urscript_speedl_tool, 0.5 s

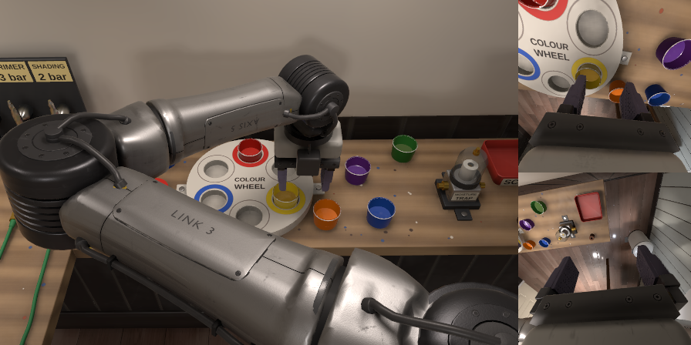R 495 327 545, 0 100 0, 100 0 4, 94. L 62 570 495, 0 100 0, 100 0 -2, 56. Base. Camera 637, -1 75 66, 100 1 0

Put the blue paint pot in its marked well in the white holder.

speedl(in_tool([0.000, 0.000, 0.000, 0.00, 0.00, 0.00]), a=5) # right
rq_move(0) # right
speedl(in_tool([-0.051, 0.194, -0.002, 0.00, -0.01, -0.35]), a=5) # left
rq_move(104) # left
set_base([0.000, 0.000, 0.000])
